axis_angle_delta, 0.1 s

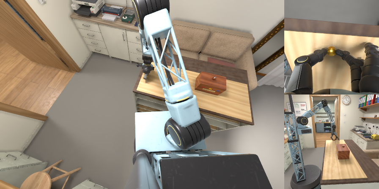R 647 123 38, 0 0 -100, 95 -32 0, 24, tips 0 -26 176, 30 107 170, 0 22 178, -30 107 170. Camera 2 201 952, 43 -2 -90, -5 -100 0

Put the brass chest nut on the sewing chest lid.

position: -0.8 -3.9 2.2; rotation: 0.00 0.00 1.00 10.5; gripper: 1.0; thumb: 0.0 0.5 -0.1; index: 0.0 -0.8 0.4; middle: 0.0 -0.8 -0.3; ring: 0.0 -0.8 0.5
